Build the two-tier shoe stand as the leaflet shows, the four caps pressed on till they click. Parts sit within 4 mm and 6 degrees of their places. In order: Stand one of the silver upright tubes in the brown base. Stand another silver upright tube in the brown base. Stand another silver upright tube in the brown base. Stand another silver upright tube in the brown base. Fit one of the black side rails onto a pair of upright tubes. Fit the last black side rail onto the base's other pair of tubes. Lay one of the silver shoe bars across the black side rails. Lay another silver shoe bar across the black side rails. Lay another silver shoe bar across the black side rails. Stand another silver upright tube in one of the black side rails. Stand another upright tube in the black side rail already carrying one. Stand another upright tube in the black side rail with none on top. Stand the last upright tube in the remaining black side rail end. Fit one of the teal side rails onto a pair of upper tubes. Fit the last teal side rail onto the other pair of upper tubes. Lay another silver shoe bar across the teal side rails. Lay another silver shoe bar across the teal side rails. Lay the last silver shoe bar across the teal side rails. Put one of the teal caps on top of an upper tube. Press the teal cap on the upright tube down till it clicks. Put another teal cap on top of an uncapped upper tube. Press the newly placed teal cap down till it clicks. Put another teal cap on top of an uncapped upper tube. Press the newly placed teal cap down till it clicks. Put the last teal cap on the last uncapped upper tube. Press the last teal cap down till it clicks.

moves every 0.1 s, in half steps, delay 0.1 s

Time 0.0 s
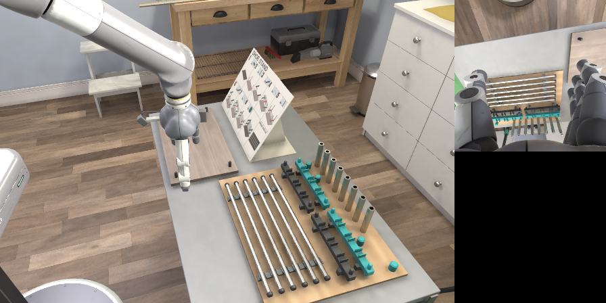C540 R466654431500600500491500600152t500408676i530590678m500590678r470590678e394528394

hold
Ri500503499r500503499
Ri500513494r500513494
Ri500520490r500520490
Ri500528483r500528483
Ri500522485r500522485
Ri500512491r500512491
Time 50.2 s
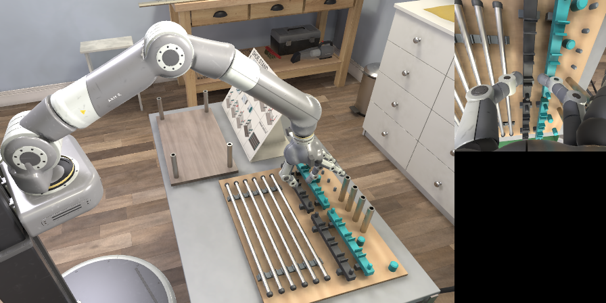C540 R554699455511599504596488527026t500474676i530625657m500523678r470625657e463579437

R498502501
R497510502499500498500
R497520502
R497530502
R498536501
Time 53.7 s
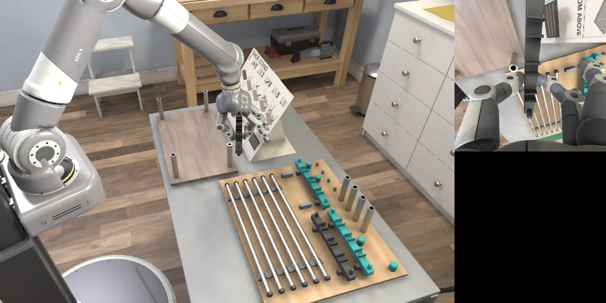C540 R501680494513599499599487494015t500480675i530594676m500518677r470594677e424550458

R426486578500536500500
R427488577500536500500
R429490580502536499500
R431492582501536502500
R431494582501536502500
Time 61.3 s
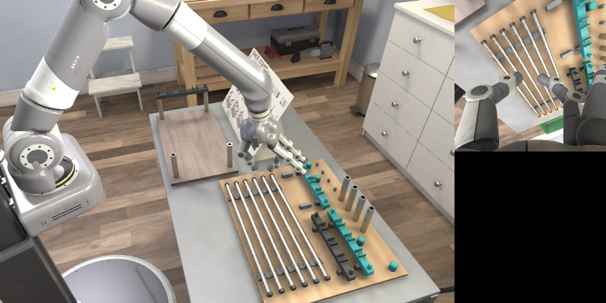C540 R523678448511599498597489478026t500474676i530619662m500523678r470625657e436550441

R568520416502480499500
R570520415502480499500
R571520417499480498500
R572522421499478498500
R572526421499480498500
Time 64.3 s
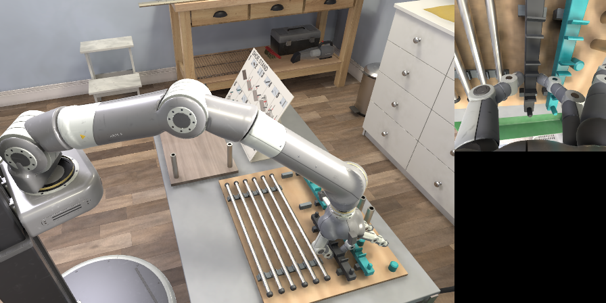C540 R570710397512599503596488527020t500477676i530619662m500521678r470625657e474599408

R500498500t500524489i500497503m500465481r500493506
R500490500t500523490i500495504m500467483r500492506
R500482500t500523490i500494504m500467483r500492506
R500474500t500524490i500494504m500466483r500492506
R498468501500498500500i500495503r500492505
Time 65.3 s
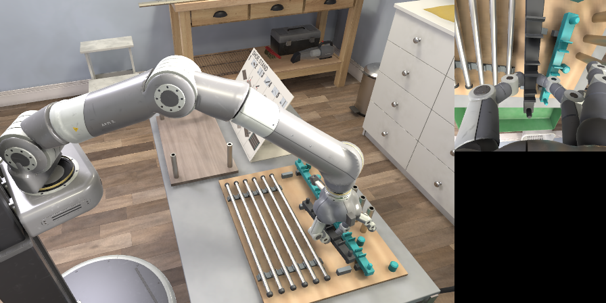C540 R564696403512599505590487541015t500479675i530603673m500518677r470603672e468584409

R429474571501466502500
R427478572501466502500i500496502
R426482575501466502500i500497501r500498501
R428482574499466503500
R428482574499466503500i500497501m500468484
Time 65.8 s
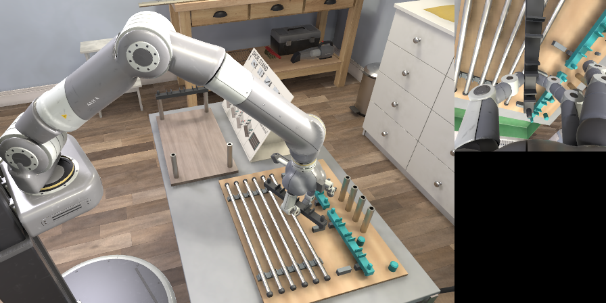C540 R544689423509599509572487568015t500479675i530598675m500518677r470596675e456565414

R428482574501466502500
R427482572502466503500
R429482571502466503500
R428482574501466502500
R428482574499466503500
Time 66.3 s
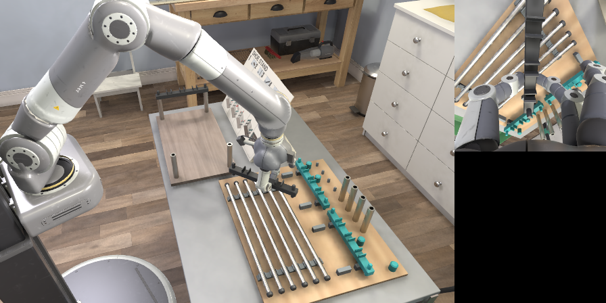C540 R524684443505599512546487588015t500479675i530596676m500518677r470595676e446553418

R428482574499466503500
R430482573501466502500
R430482573501466502500
R428482574499468503500
R426482575499468503500
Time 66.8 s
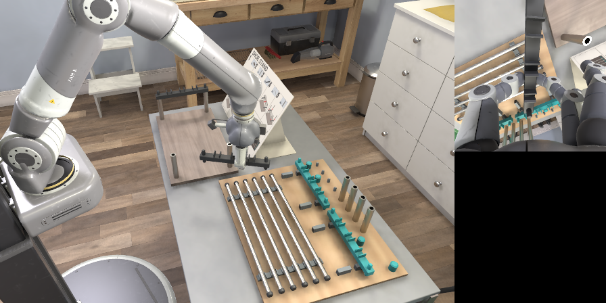C540 R504680463501599513516488598015t500479675i530596676m500518677r470595676e436546423

R428484574501466502500
R430488573501466502500
R433496571501468502500
R440506562501472502500
R461514540501478502500
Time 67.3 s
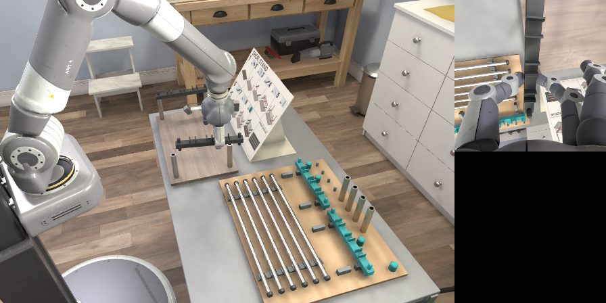C540 R484676483496599512484488598015t500479675i530596676m500518677r470595676e429542429

R481520519501486502500
R494514506501494502500
hold
hold
hold
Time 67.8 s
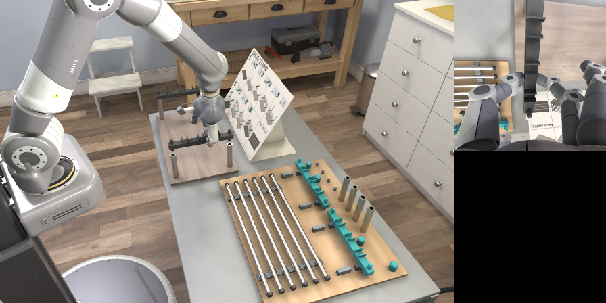C540 R478680489494599511473487595015t500479675i530596676m500518677r470595676e430544431

hold
hold
R500506500496500498500
R501512502493500497500
R499518503
R502522499497500499500
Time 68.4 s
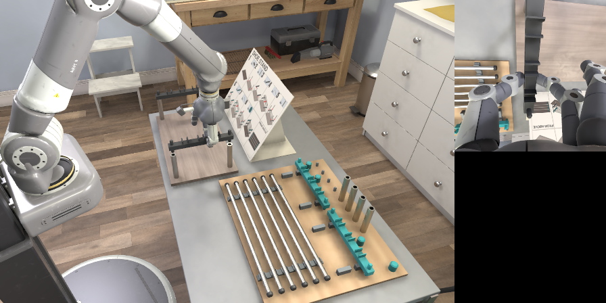C540 R478681489495599509473490596015t500479675i530596676m500518677r470595676e430544433

R499522498
R498520501
R500516500
R501510497
R499504498
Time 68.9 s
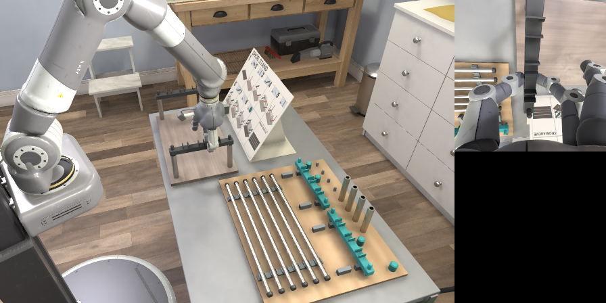C540 R478687489495600508473491596015t500479675i530596676m500518677r470595676e433546435

R500500500
hold
hold
Rt500517493i500499500m500475489
Rt500506498m500491497
Rt500499500i500501500m500501500
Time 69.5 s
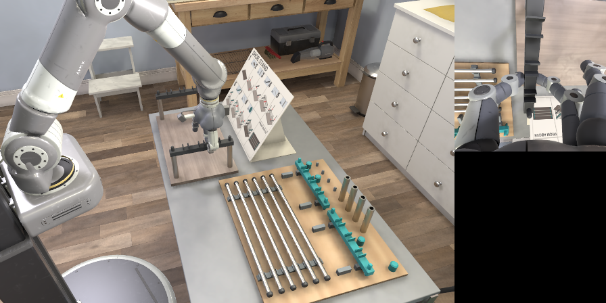C540 R478687489495600508473491596016t500479675i530595676m500518677r470595676e433547435

Rt500498500i500501500m500502500
Rt500497500m500503500
R500498500t500496500m500503500
R500490500
R500478500i500507497m500502500r500507497
R499464498i500517490m500502500r500517491
R500454500t500499500i500517490r500519489
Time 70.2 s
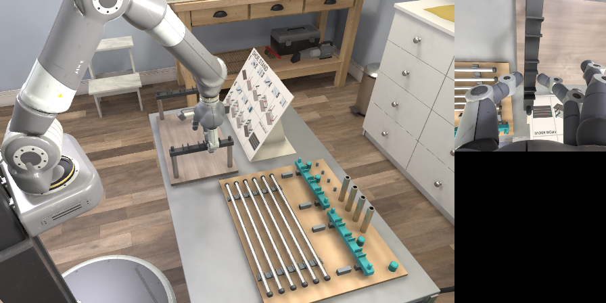C540 R478685489495600508473491596026t500474675i530597675m500523678r470596676e432546434

R498462501t500499500i500516489m500502500r500516489
R498476501t500499500i500514490r500513490
R500490500i500510492r500511492
Ri500506495r500508494
Ri500502498
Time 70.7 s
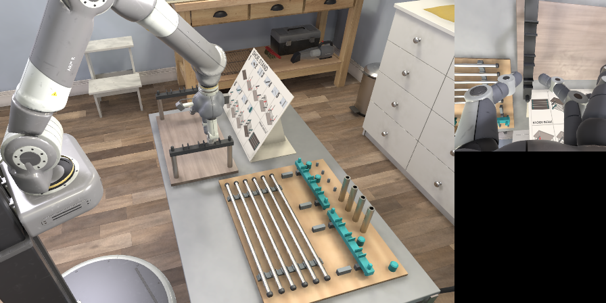C540 R478677489495600508473491596029t500473676i530622659m500525678r470620661e427542432

Ri500505496
Rt500499501
Rt500490504i500499501m500509503r500495504
Rt500470507i500486511m500530506r500486511
Rt500448504i500473518m500545504r500475517
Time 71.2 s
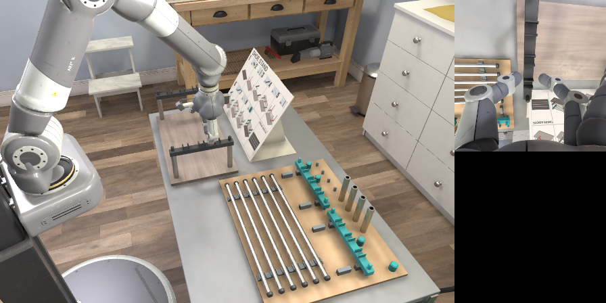C540 R478677489495600508473491596033t500471677i530625657m500527678r470623658e428542432

Rt500445497i500475516m500552498r500472516
Rt500462494i500480510m500538494r500479511
Rt500479494i500488505m500522495
Rt500488496r500496502
hold
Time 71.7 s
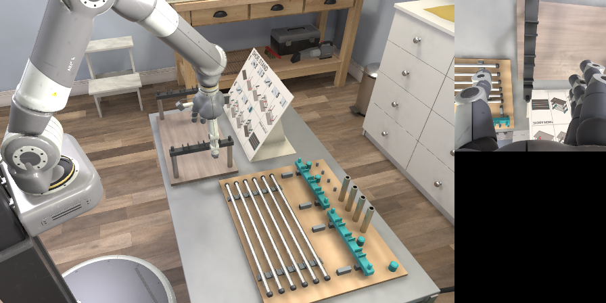C540 R478677489495600508473491596151t500413678i530593677m500587679r470592677e428542432

R502498499500502500500t500501499i500495501m500496500r500495501
R506490494499506498500t500512500i500487501m500488500r500487500
R512482488499512498500i500488500
R523482479499518498500t500509499i500490499m500490499r500490499
R533486470498522501500t500507499i500490499m500490499r500490499
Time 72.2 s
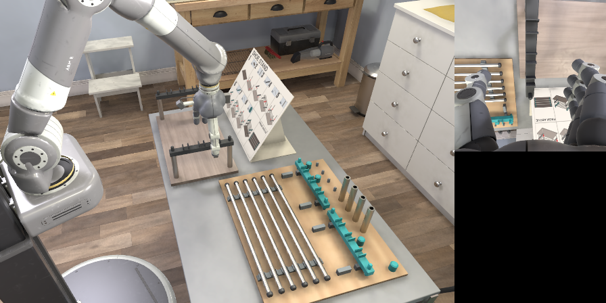C540 R479675487496600508477492597139t500417677i530579679m500580679r470580679e426541432

R539492467498522501500t500506499i500489500m500489500r500489500
R540494466497522499500t500507499i500488500m500488500r500488500
R538496465497522499500t500507499i500488500m500488500r500488500
R538500465497522499500t500508500i500488500m500488500r500488500
R539502464497522499500t500509500i500488500m500488500r500488500
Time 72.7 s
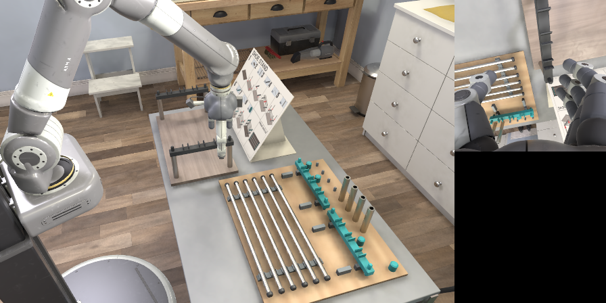C540 R490672479498600507498493600113t500427676i530563678m500563678r470564678e427542430

R539502464497522499500t500509500i500488500m500488500r500488500
R539504467497522499500t500510500i500488500m500488500r500488500
R538508465497522499500t500511500i500488500m500488500r500488500
R538508465497522499500t500511500i500488500m500488500r500488500
R538508465497522499500t500511500i500488500m500488500r500488500
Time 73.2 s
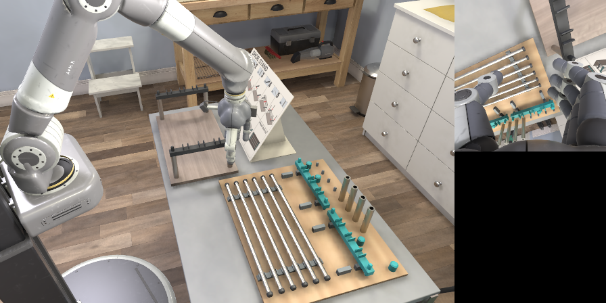C540 R500673469499600504520496598083t500439676i530546678m500546678r470546678e432544429

R539510467497522499500t500510500i500488500m500488500r500488500
R539510467498522501500t500512500i500488500m500488500r500488500
R537512468498522501500t500512500i500488500m500488500r500488500
R536514467497524499500t500512500i500489500m500489500r500489500
R534514468496522500500t500512500i500495500m500495500r500495500
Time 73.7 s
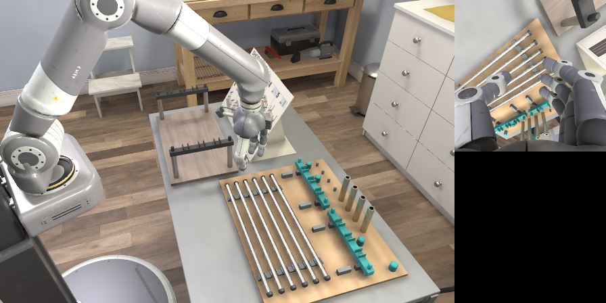C540 R511676460499600503540498592050t500455676i530528678m500528678r470528678e438548429

R537514468498522501500t500512500i500496500m500496500r500496500
R537516468498522501500t500513500
R538518465497522499500t500513500
R535518469497522499500t500505498i500496499m500496499r500496499
R535520469498522501500t500503500i500499500m500499500r500499500
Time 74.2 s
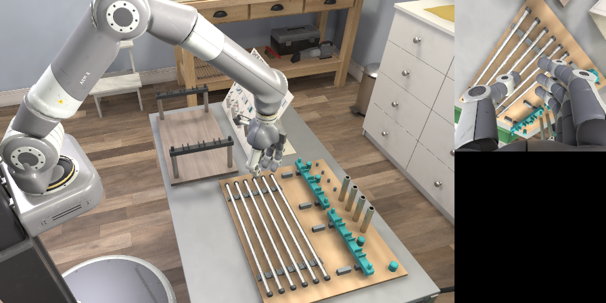C540 R521681451498600500559501581026t500472676i530521678m500521678r470521678e445554429

R536520467498522501500t500505498i500498499m500498499r500498499
R536522467498522501500t500512496i500495498m500495498r500495498
R535522469498522501500t500501500i500501500m500501500r500501500
R534524472498522501500t500504499i500498500m500498500r500498500
R533526470498522501500t500496502i500504501m500504501r500504501
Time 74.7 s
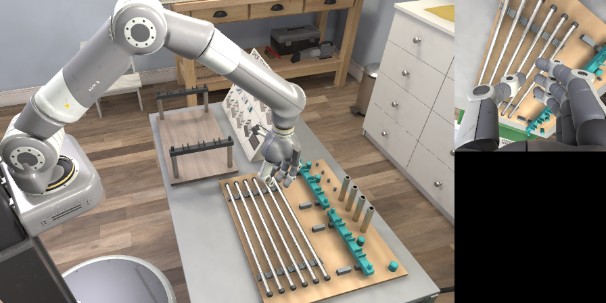C540 R531686442497600499575503566013t500481673i530517677m500517677r470517677e453562428

R533526470498522501500
R532528471498524501500t500497502
R532530471498522501500
R530532472498522501500
R528532473498522501500
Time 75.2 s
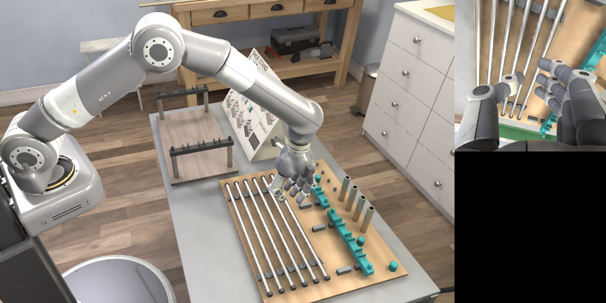C540 R540694435494600498587506549020t500477676i530521678m500521678r470521678e461572428

R526536477498522501500
R522538482498522501500
R515534486498518501500
R508526493500512500500
R501514497
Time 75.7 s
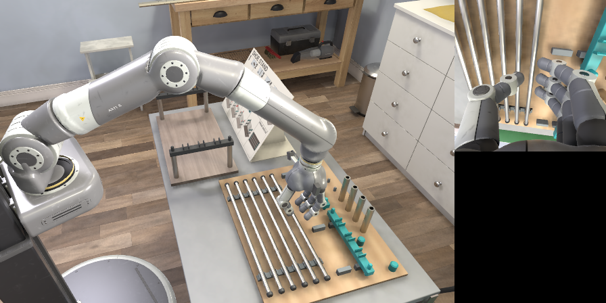C540 R547704429492600498595508530020t500477676i530521678m500521678r470521678e467584427

R500502500499502498500
hold
hold
R505510501
R507520503
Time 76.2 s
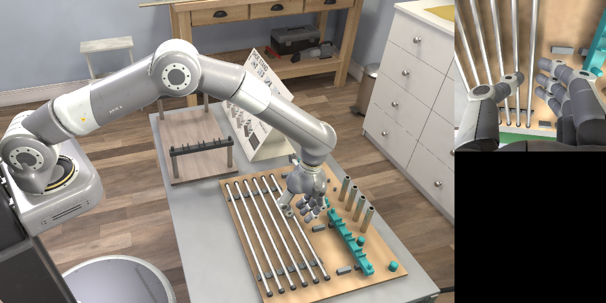C540 R547705429492600498596508527020t500477676i530521678m500521678r470521678e468585427

R505530504
R501532502
R500526500
R500518500t500504500i500497500m500497500r500496500
R495510499t500504500i500496500m500496500
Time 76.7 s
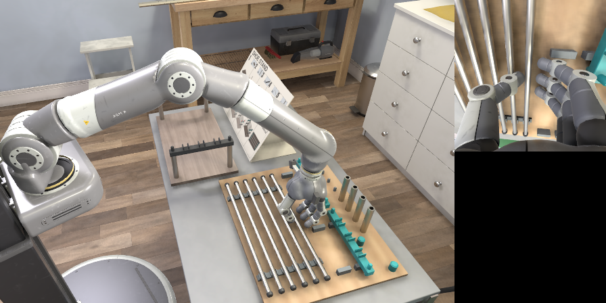C540 R548712429492600498596508527019t500478676i530521678m500521678r470521678e470590427

R491504496t500499500i500496500m500496500r500496500
Ri500496500m500496500r500496500
Rt500495501i500496500m500496500r500496500
Rt500498501i500501500m500501500r500501500
Rt500505499i500498499m500498499r500498499
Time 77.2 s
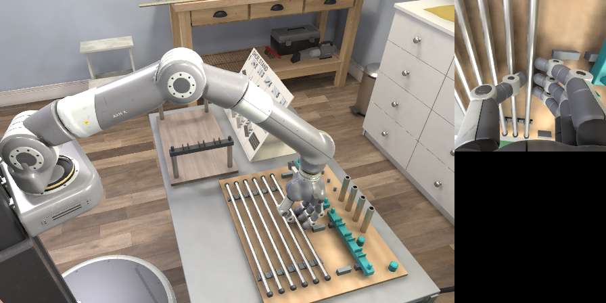C540 R548713429493600498596508527010t500482674i530516678m500516678r470515678e470590427

Rt500514495i500493497m500493497r500493497
Rt500522490i500488495m500488495r500488495
R499494498t500520490
R500486500t500520490i500488495m500488495r500488495
R500478500
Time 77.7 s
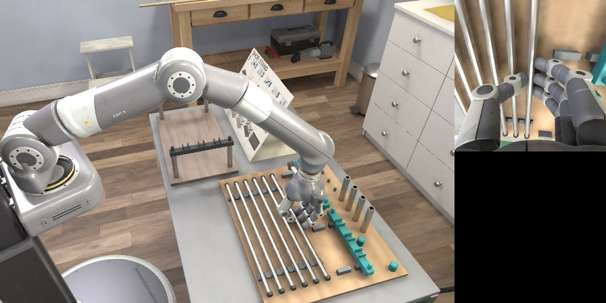C540 R547713429492600498596508527006t500485674i530515677m500515677r470515677e470590427

R497470502
R491450512
R483432529
R466430551502500499500
R454436568
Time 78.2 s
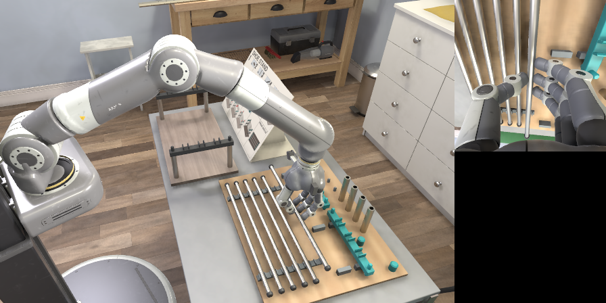C540 R545702432493600498596507527006t500485674i530515677m500515677r470515677e466581429

R448444576500500500500
R444450581499500498500
R443454584
R443458584
R443464584500500500500
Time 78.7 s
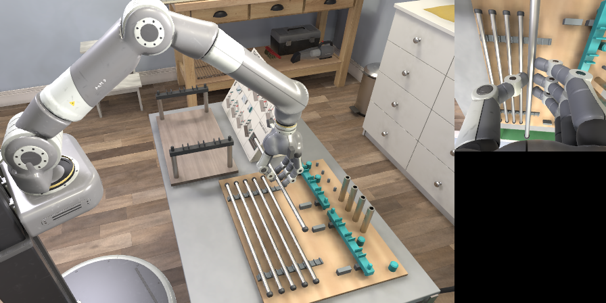C540 R531687452495600498596505527006t500485674i530515677m500515677r470515677e452564438

R442466585
R440466586502500499500
R441470587
R441472587
R439474589500500500500
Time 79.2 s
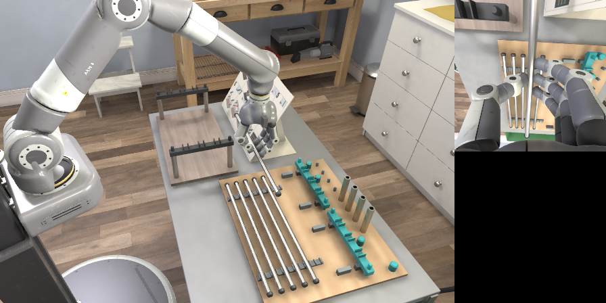C540 R514678476496600499596504527006t500485674i530515677m500515677r470515677e439555446

R439478589
R439480589502500499500
R439484589
R439484589
R440488590502500499500
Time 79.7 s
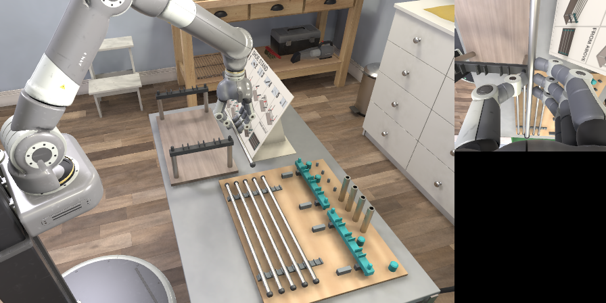C540 R497672500497600500596503527006t500485674i530515677m500515677r470515677e429551454

R440492590
R437496590501498497500
R439502589
R443514584
R450522575502500499500
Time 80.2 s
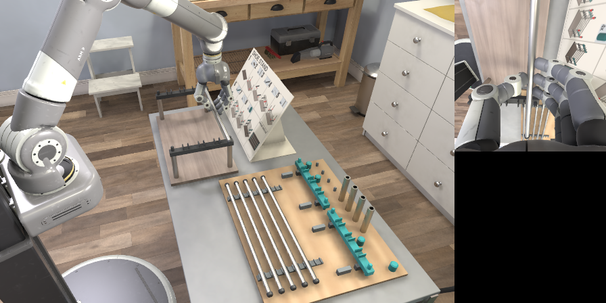C540 R480670524499600500596501528006t500485674i530515677m500515677r470515677e421552463

R466528549
R484524524
R496516505
R500504500
hold
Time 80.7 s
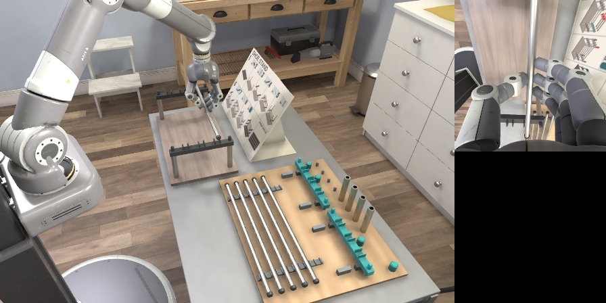C540 R472676536500600500596500528006t500485674i530515677m500515677r470515677e419556470

R500498500
R500500500
R500506500
R498512501499502498500
R500516500
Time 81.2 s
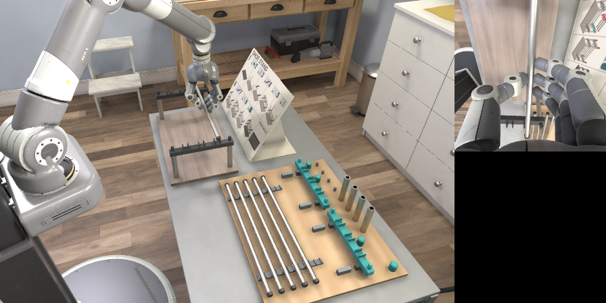C540 R472677536500600500596500527006t500485674i530515677m500515677r470515677e419556470

R500518500
R500518500
R500516500
R500512500
R500508500
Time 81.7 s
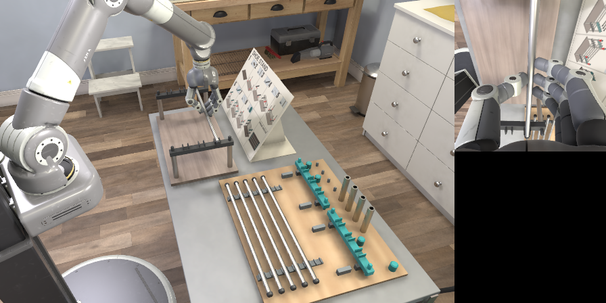C540 R472682536500600500596500527006t500485674i530515677m500515677r470515677e420558472

R500504500
hold
hold
Rt500515493i500491497m500491497r500491497
R500498500t500505498i500497499m500497499r500497499
Rt500499500i500501500m500501500r500501500
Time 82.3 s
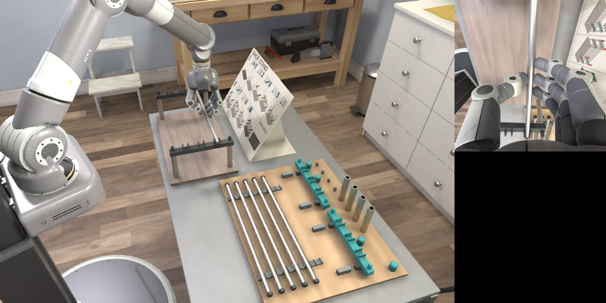C540 R472683536500600500596500527007t500485674i530515677m500515677r470515677e420558472

Rt500498500i500502500m500502500r500502500
Rt500497500i500503500m500503500r500503500
R500498500
R499492498
R499484498t500498500i500501500m500501500r500501500
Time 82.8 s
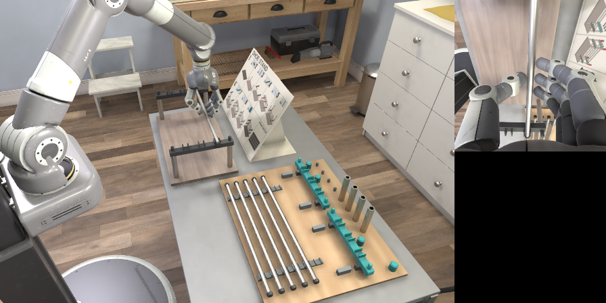C540 R472683536500600500596500527013t500481674i530518677m500518677r470518678e420558472

R500476500t500498501i500502500m500502500r500502500
R502468496t500497501
R512456481
R523448460499500503500t500498501
R539456437i500501501
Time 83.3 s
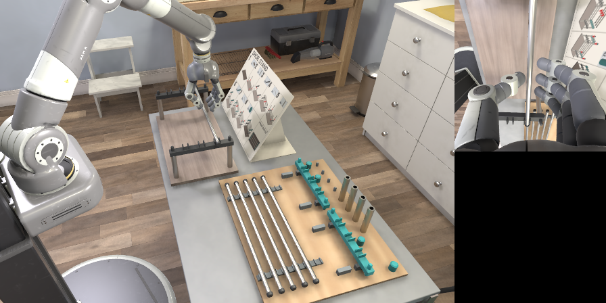C540 R473674534500600500596500527018t500479675i530520677m500520678r470520678e419555469

R551476418
R554492408499500503500
R554498408
R554506408
R554510408498500501500
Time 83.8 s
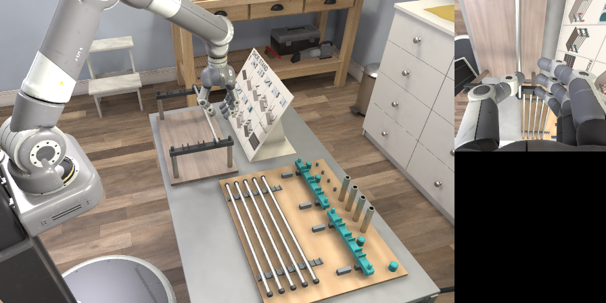C540 R487669511498600500596501527019t500478676i530521678m500520678r470520678e423549458

R554512408499500503500
R556516407499500503500
R554520408
R554522411498500501500
R555524410
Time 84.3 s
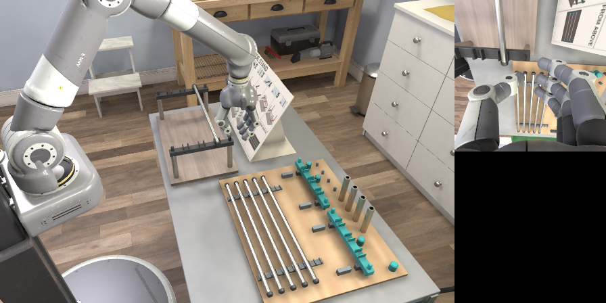C540 R503673486497600500596503527019t500478676i530521678m500520678r470520678e431550449

R555528410498500501500
R553530409
R552530412499500503500
R552532412
R552538412
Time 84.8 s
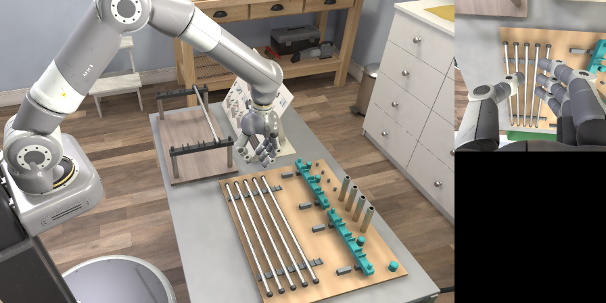C540 R518681461494600499596506527019t500478676i530521678m500520678r470520678e442555441

R551540415500500500500
R550540416
R550546416498500501500
R549550419
R545556428
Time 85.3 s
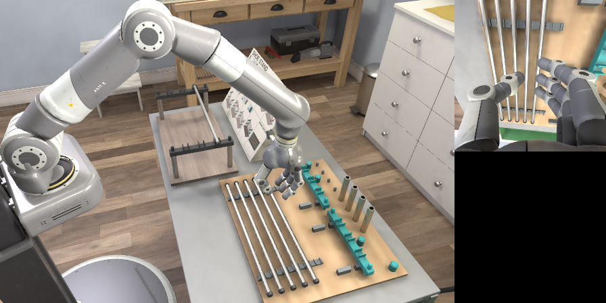C540 R532693438493600498596507527019t500478676i530521678m500520678r470520678e455566433

R535556439500500500500
R523546460
R512534481
R502516496
R500504500
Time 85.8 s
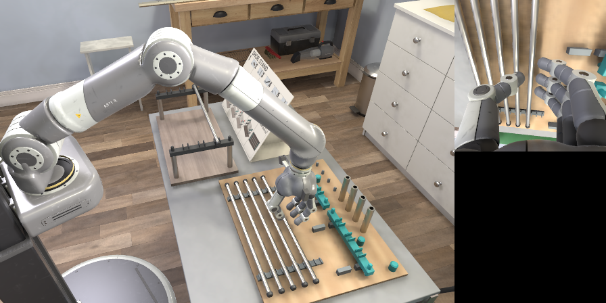C540 R539706426492600499596508527019t500478676i530521678m500520678r470520678e465578426

hold
hold
R504510502
R505520504498500501500
R504528502
R501530502
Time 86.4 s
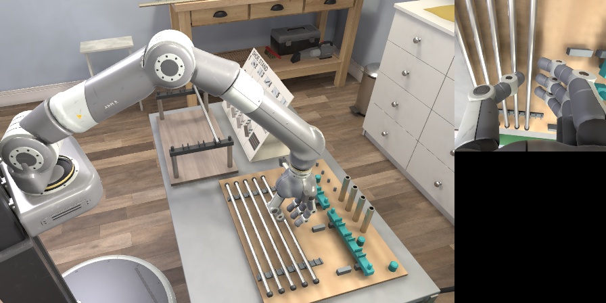C540 R540708427492600498596508527019t500478676i530521678m500520678r470520678e466580427

R500526500
R500518500t500504500i500495499m500497500r500497500
R495510499t500501500i500494499m500496500r500496500
R492504498t500498501i500494500
R493502500i500496500m500496500r500496500
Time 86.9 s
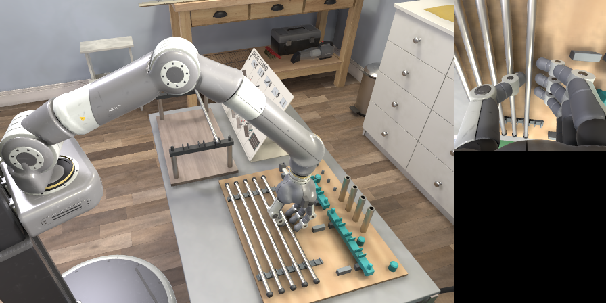C540 R540713427492600498596508527014t500481675i530518678m500518678r470518678e467584427

R495502499t500496501i500497500m500496500r500496500
Rt500498501i500499500m500500501r500499500
Rt500507498i500495498m500498499r500497499
Rt500516494i500491496m500493497r500493497
Rt500522490i500486495m500488495r500488495
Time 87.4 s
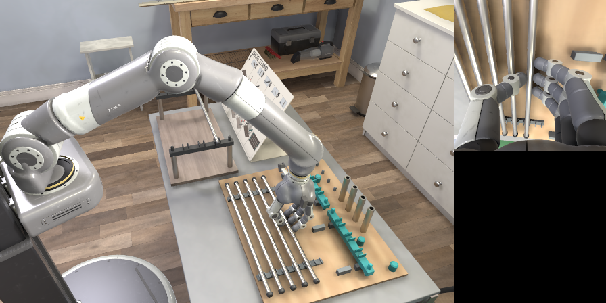C540 R540713427492600498596508527009t500483675i530515678m500515678r470515678e467583427

R497496499i500487495
R498488501t500521490i500485495m500487495r500487495
R500478500i500485494
R499466503m500488495
R487452517501500497500t500520490i500487494r500488495
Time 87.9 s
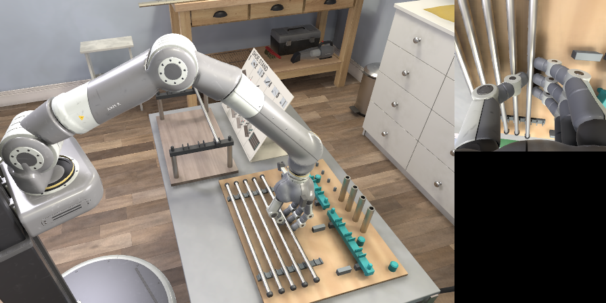C540 R539711427492600498596508527006t500485674i530514678m500514677r470514677e466582427

R472438535
R461428554500500496500
R452428564500500496500
R447432570502500496500
R446434573502500496500
